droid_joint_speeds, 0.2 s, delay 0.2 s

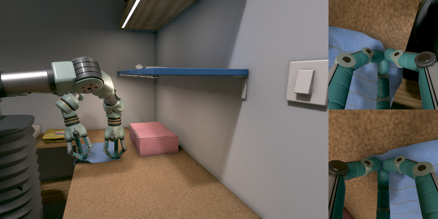R joints 100 2 -125 76 -89 71 95, 532 11 11, -1 0 -100, -66 75 1, 5, tips 0 -13 142, 8 4 142, -8 5 142. L joints 86 25 -103 128 -142 88 -66, 395 30 22, 19 -18 -96, -84 -53 -7, 0, tips 0 10 143, 5 -4 142, -5 -3 142. Torso joints 288. Base. Camera 355 -887 385, 42 89 -17, 91 -43 1

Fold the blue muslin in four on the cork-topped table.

[-0.02, -0.01, 0.00, -0.03, 0.00, 0.00, -0.02, 1.00, 0.000, -0.016, 0.014, 0.026, 0.016, 0.021, -0.025, 0.016, 0.021, 0.00, 0.00, 0.00, -0.01, 0.01, -0.01, -0.01, 0.95, 0.000, 0.000, 0.000, 0.000, 0.000, 0.000, 0.000, 0.000, 0.000, 0.000, 0.000, 0.000, 0.00]
